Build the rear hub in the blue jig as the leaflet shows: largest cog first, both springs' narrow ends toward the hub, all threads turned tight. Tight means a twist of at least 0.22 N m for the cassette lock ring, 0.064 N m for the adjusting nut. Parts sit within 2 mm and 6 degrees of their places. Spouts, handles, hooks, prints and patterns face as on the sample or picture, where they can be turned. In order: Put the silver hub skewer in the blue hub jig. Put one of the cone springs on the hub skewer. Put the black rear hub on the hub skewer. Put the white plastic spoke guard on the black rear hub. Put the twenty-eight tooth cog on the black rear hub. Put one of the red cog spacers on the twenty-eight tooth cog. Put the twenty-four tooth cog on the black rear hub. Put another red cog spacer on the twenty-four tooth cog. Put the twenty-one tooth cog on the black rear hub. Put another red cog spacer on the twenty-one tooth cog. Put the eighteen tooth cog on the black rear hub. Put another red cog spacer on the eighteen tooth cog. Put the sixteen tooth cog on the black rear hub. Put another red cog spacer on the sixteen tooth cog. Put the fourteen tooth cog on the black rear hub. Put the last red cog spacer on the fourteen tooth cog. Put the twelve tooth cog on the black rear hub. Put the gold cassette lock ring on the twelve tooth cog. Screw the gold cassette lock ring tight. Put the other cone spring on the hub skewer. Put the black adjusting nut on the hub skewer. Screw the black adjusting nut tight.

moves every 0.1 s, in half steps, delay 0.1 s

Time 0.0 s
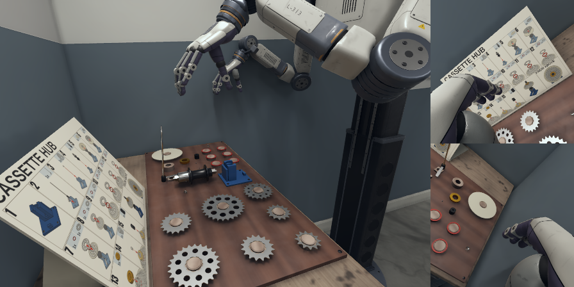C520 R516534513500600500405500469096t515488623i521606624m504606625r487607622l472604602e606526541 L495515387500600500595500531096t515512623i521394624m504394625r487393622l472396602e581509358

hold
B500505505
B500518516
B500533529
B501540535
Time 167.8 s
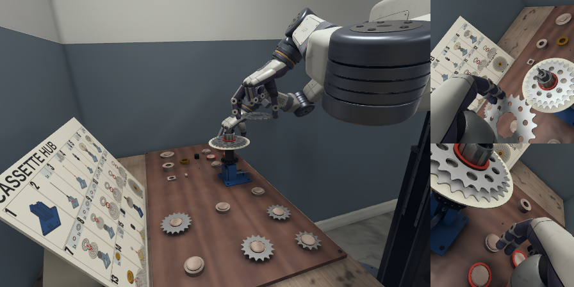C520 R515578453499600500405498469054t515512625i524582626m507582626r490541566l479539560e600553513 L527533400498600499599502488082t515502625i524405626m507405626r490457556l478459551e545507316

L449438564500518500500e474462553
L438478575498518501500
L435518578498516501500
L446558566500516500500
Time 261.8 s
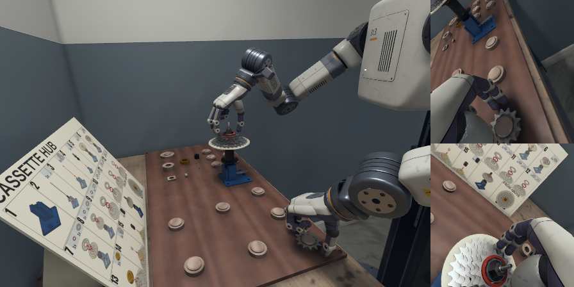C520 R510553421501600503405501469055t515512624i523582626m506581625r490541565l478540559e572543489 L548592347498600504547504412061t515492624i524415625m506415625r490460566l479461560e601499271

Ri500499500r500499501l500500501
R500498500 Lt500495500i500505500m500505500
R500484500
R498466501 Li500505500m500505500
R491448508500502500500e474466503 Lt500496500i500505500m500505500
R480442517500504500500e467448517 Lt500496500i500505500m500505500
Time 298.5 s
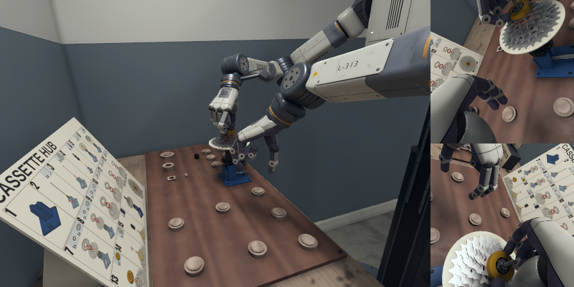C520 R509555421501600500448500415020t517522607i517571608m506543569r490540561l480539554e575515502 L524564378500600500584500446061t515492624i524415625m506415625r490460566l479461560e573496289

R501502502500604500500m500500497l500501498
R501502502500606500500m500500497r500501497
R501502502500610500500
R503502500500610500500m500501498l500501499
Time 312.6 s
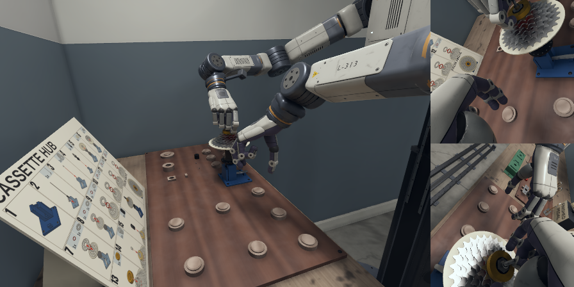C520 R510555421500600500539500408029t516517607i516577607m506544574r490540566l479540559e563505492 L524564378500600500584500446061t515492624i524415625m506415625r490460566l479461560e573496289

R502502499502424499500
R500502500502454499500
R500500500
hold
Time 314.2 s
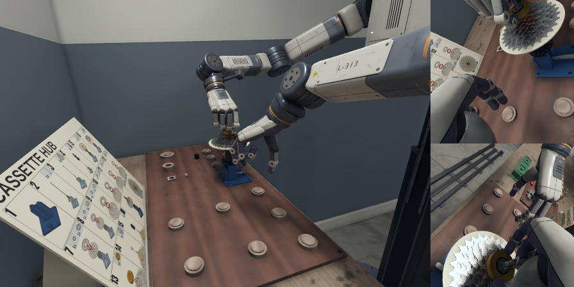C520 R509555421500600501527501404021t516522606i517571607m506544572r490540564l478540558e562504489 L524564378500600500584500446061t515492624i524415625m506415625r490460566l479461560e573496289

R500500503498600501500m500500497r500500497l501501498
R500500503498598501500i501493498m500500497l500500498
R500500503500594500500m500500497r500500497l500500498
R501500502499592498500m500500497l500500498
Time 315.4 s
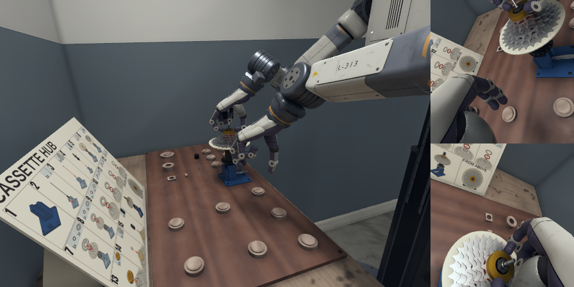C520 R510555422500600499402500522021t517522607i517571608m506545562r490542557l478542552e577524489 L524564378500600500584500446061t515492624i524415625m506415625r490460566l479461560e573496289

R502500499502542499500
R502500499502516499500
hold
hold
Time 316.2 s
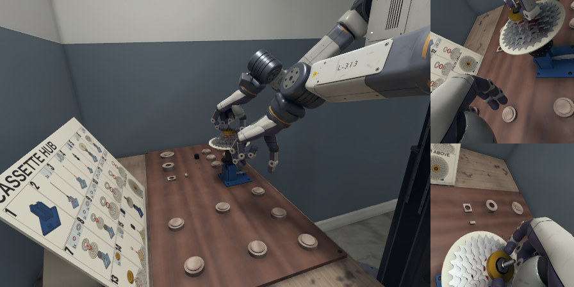C520 R510555422500600500414500551021t517522607i517571608m506545562r490542556l478542551e575525479 L524564378500600500584500446061t515492624i524415625m506415625r490460566l479461560e573496289

R502500499500528500500
R502500499500518500500
hold
hold
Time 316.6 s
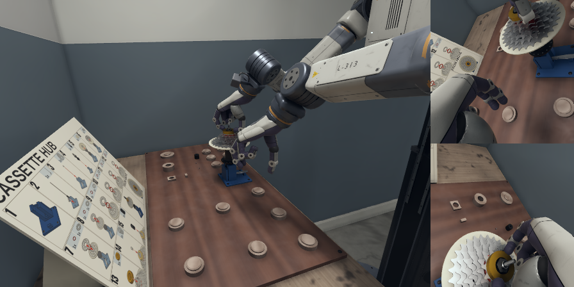C520 R510555422500600500423500564021t517522607i517571608m506545562r490542556l478542551e575526474 L524564378500600500584500446061t515492624i524415625m506415625r490460566l479461560e573496289

Rt500504498i501495498r500501500
Rt500501500i500498500r500501500
Rt500499500i500501500r500499500
R500500500500496500500t500496500i500503500r500499500
R500500500500474500500t498495500i499505499
R498498501500448500500t499495500i499506499m500499505r500499504l501499504
R498496504500420500500t500498500m500498507l500499503e505484584
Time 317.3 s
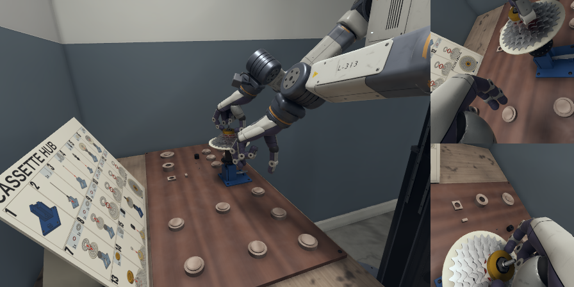C520 R510555421500600500419500558026t516518607i517574608m506545562r490542556l478542551e575526475 L524564378500600500584500446061t515492624i524415625m506415625r490460566l479461560e573496289

R498496504500402500500i500501500m500499508r500499507l501498506
R498498501500392500500m500500506l500500503
R497498500499390498500m500500505r500500504l500500503e506460591
R497498500499390498500r500500502l500500502
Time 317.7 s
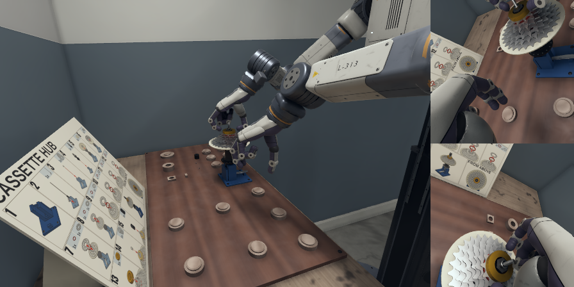C520 R510555422500600501400500499029t516516607i516577607m506543571r490540563l478540556e577522493 L524564378500600500584500446061t515492624i524415625m506415625r490460566l479461560e573496289

R497498500497390500500r500500502
R497498500497396500500
R497500500497402500500l500500501
R496500498497404500500
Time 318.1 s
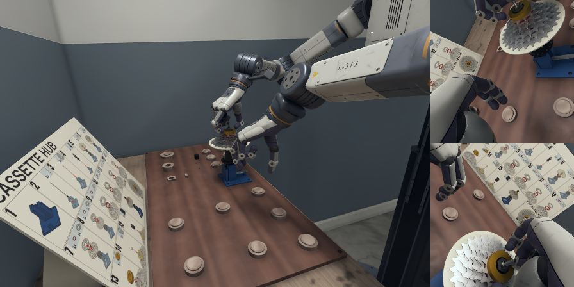C520 R510555422501600501427501432029t516516607i516577607m506543574r490541565l478540558e575513505 L524564378500600500584500446061t515492624i524415625m506415625r490460566l479461560e573496289

R497502497497408500500
R497502497498418501500l501499501
R499502498498434501500
R502500499500462500500
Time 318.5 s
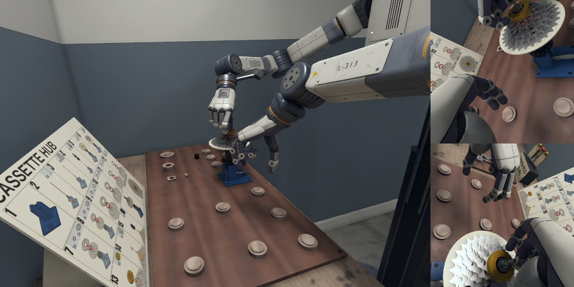C520 R509555421500600500481500402029t516516607i516577607m506543574r490541566l478540559e569507502 L524564378500600500584500446061t515492624i524415625m506415625r490460566l479461560e573496289

R502500499500486500500
hold
hold
hold
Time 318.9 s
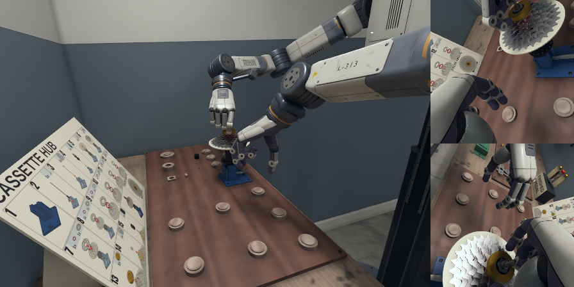C520 R510555421500600500498500400029t516516607i516577607m506543574r490540566l479539560e568506499 L524564378500600500584500446061t515492624i524415625m506415625r490460566l479461560e573496289

Rt500505499i500495500
hold
Rt501505500i501495500
R500500503500504500500i501495500
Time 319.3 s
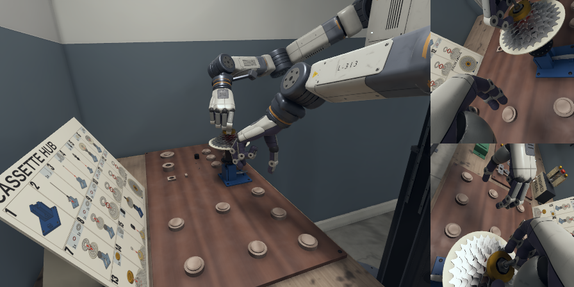C520 R509555421500600500498500400023t516520606i517573607m506543574r490540566l479539560e568506499 L524564378500600500584500446061t515492624i524415625m506415625r490460566l479461560e573496289

R500500503500520500500t500498500i500499500
R501502502500542500500t500500499i500498499l500500499
R501502502500564500500t500503499i500496498m500500497r500500497l500500497
R501500502500578500500t501505499i501494498l501500497
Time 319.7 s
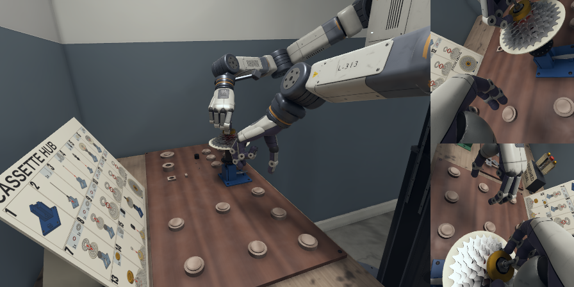C520 R509555421500600500479500402022t516520606i517571607m506543574r490540566l479539559e569507502 L524564378500600500584500446061t515492624i524415625m506415625r490460566l479461560e573496289

R500498503500584500500t500503500i500496499m500500497r500500497
R500500503500586500500t500503499m500500497r500500497l501501497
R501500502500590500500m500500497
R501500502498594501500t501505499i501493499m500500497r500500497l500500498
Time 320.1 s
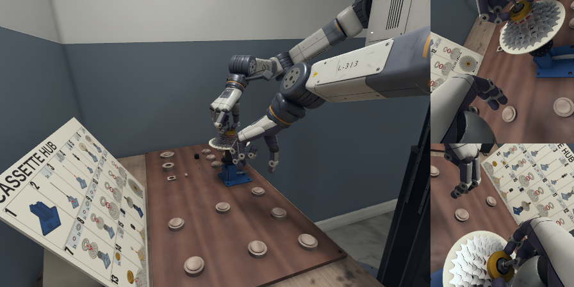C520 R510555422500600501429501430019t516523606i517570607m506543569r490540562l479539555e574510506 L524564378500600500584500446061t515492624i524415625m506415625r490460566l479461560e573496289

R501500502498598501500m500500497r500500497l500500498
R501502502500602500500t501505499m500500497l500500498
R500502500500602500500m500500497r500501497l500501498e493536425
R502502499502600499500
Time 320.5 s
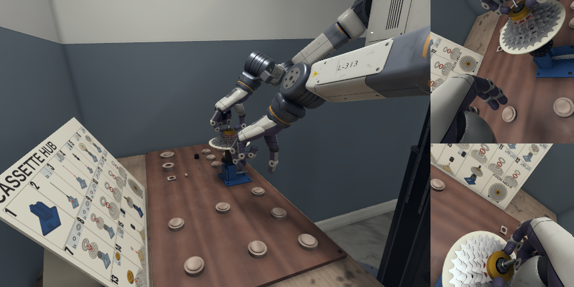C520 R510555422500600499401500490019t517523607i517570608m506543566r491540558l479540553e577519498 L524564378500600500584500446061t515492624i524415625m506415625r490460566l479461560e573496289

R502502499502586499500m500501498l500501499
R500502500502568499500r499501499l500501499
R500502500502540499500
hold
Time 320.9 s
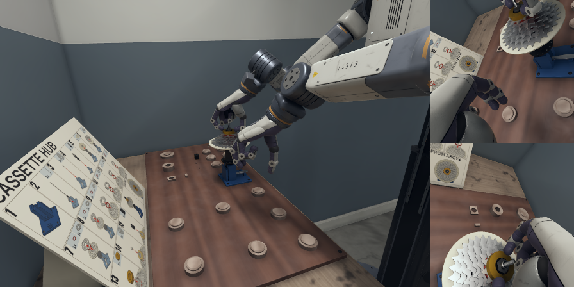C520 R510555422500600499410500544019t516523607i517570608m506544563r490542557l478541551e575524483 L524564378500600500584500446061t515492624i524415625m506415625r490460566l479461560e573496289

Rm500501499r500502499
hold
hold
R501502502500512500500
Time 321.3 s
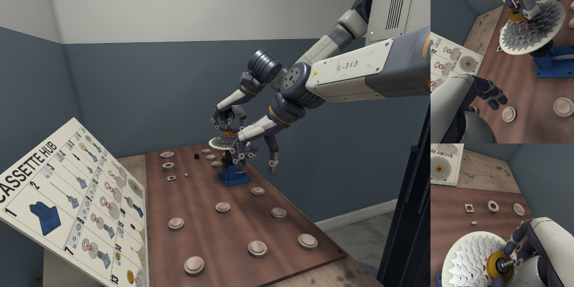C520 R510555422500600500411500546020t516523607i517570608m506545562r490543556l478541551e574524481 L524564378500600500584500446061t515492624i524415625m506415625r490460566l479461560e573496289

R501502502500524500500
R500502500500530500500
R500502500500528500500
R500502500500518500500
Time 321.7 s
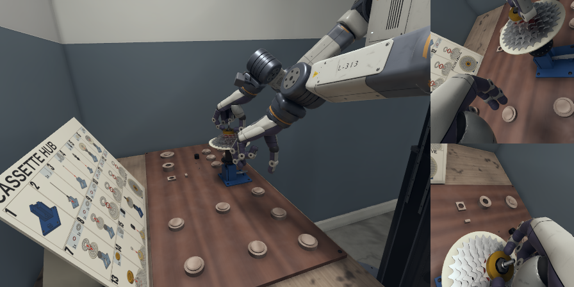C520 R510555422500600500419500559020t517523607i517570608m506545562r490543556l478541551e574525477 L524564378500600500584500446061t515492624i524415625m506415625r490460566l479461560e573496289

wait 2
Rt500504498i501495498
Rt500501500i500498500
Rt500499500i500501500
R500502500500498500500t500496500i500503500
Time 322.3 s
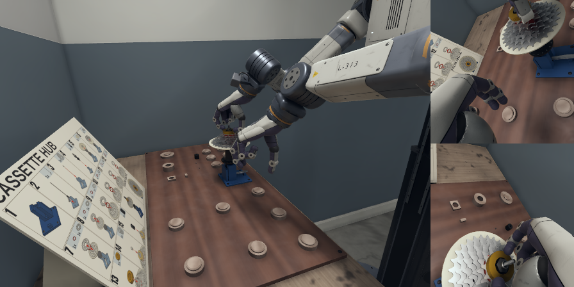C520 R510555422500600500423500564020t517523607i517570608m506545562r490543556l478541551e574525475 L524564378500600500584500446061t515492624i524415625m506415625r490460566l479461560e573496289

R500500500500482500500t499494500i499506500e498494523
R500498500500462500500t499494501i499508500m500499505r500498504l500500503
R497496503500440500500t499497500i499505500m500498507r500499503l500499503
R498498501500430500500t500499500m500499508r500498507l501498506
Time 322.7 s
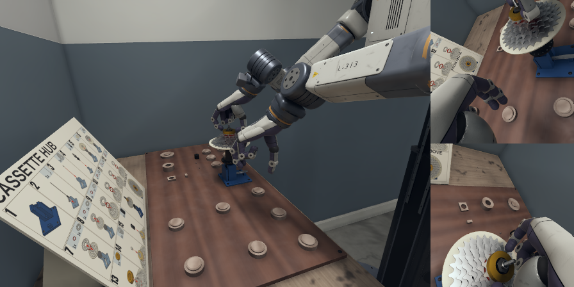C520 R510555422500600500413500549029t516516607i516577608m506544565r490542558l478541553e574524478 L524564378500600500584500446061t515492624i524415625m506415625r490460566l479461560e573496289

R498500501500434500500m500500506r500499504
R500502500498448501500i500499500m500500505r500500504l500500503e505484553
R500502500498470501500r500500502l500500502
R500500500500488500500r500500502l500500502
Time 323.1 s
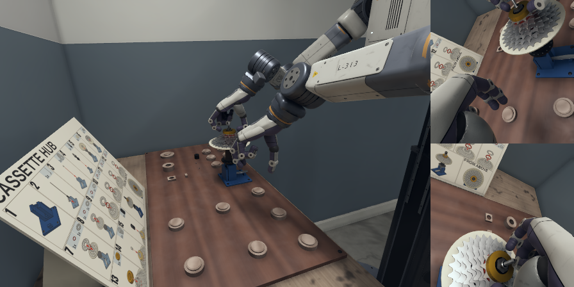C520 R510555422500600500400500510029t516516607i516578608m506544573r490541563l478540557e575522491 L524564378500600500584500446061t515492624i524415625m506415625r490460566l479461560e573496289

hold
Rr500499501
Rr500499501
Rt501505500i501495500r500499501
hold
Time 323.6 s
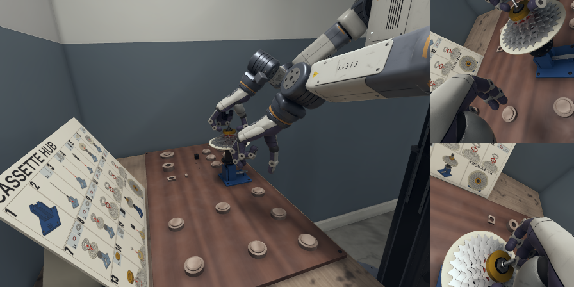C520 R510555422500600500400500507029t516516607i516577608m506543574r490540565l478539559e575521492 L524564378500600500584500446061t515492624i524415625m506415625r490460566l479461560e573496289

Ri500495500
Rt500503500i500495500
R500500500500512500500i500495500
R502502499500534500500t500502500i500500499
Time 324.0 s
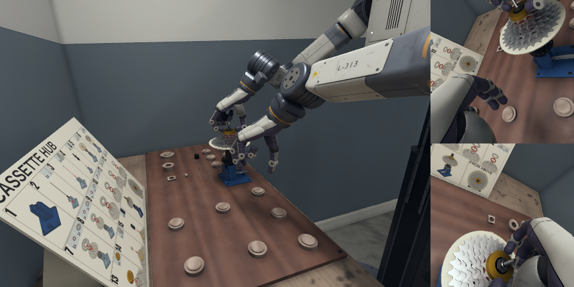C520 R510555422500600500400500508021t517521607i517571608m506543574r490540566l479539559e575521492 L524564378500600500584500446061t515492624i524415625m506415625r490460566l479461560e573496289

R502502499500550500500t500499499i500498499
R502502499500558500500t501502499i501496499m500500498r500500499l500500499
R500502500500546500500m500500497r500500497l500500497
R502502499500524500500t502503499i501495499m500500497
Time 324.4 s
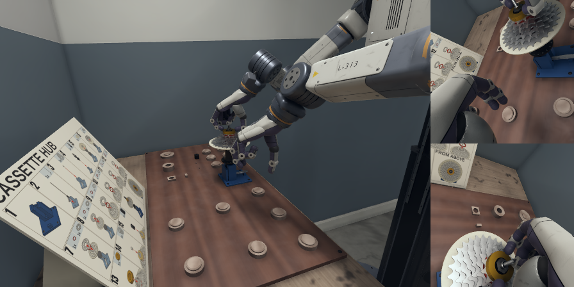C520 R510555422500600500409500541021t515521606i517570607m506544573r490540565l478539559e575524484 L524564378500600500584500446061t515492624i524415625m506415625r490460566l479461560e573496289

R500504500500508500500m500500497r500500497
R500504500m500500497r500501498l501501498
Rt502503499m500500497r500501498l501501498
R500504500502502499500t502504499i500494498m500500497r500501498l501501498
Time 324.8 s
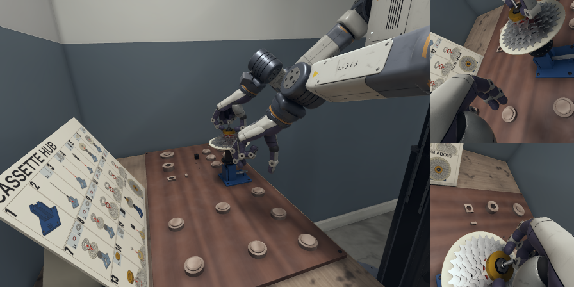C520 R510555422500600499411500547020t516522606i517570608m506544569r490540562l479540556e575524481 L524564378500600500584500446061t515492624i524415625m506415625r490460566l479461560e573496289

R500504500502510499500i500493498m500500497r500500497l500500498
R500504500500522500500
R499504498500528500500t502505498m500500497r500501497l500500498
R500504497500528500500e494498474
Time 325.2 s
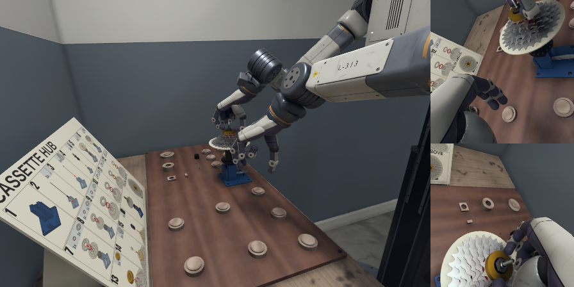C520 R510555422499600499417500555020t515522607i517570607m506544566r490541559l479540553e574525479 L524564378500600500584500446061t515492624i524415625m506415625r490460566l479461560e573496289

R499504498502518499500
Rm500501499r499501499l500501499
R500504500
hold
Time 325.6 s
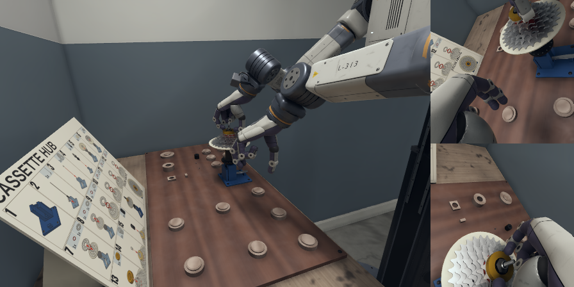C520 R510555422500600500423500564020t516522606i517570607m506544563r490542557l478541552e573524475 L524564378500600500584500446061t515492624i524415625m506415625r490460566l479461560e573496289

hold
Rt501502499i500497499
Rt500499500i500499500
Rt500498500i500502500
R500504500500498500500t498495500i500504500
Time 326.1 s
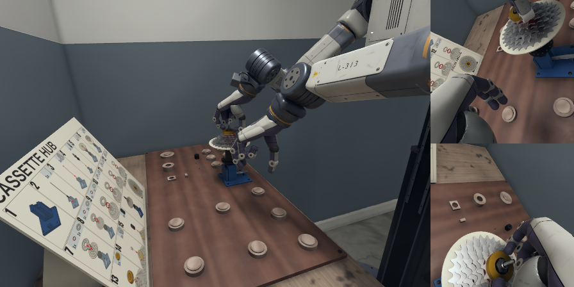C520 R510555422500600500423500564020t515522606i517570607m506545563r490542557l478542552e573524475 L524564378500600500584500446061t515492624i524415625m506415625r490460566l479461560e573496289

R500502500500482500500t499495500i499508500m500499503r500500502l500499501
R498496501500462500500t500496500m500500506r500499504l500500503
R498494501500440500500t501498500i499503500m500499507r500499503l501498505
R498496501499428498500t501499500m500500506r500498506l500499503
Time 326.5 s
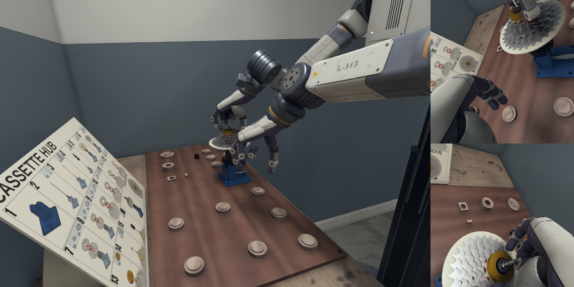C520 R510555422500600500413500550029t515517607i516577607m506544567r490542559l478541554e574524478 L524564378500600500584500446061t515492624i524415625m506415625r490460566l479461560e573496289

R500502503497434500500t501500500i500500501m500500505r500499505
R498502501498446501500r500499505l500500502e506486555
R500502500498468501500m500500502r500500502
Rr500500501
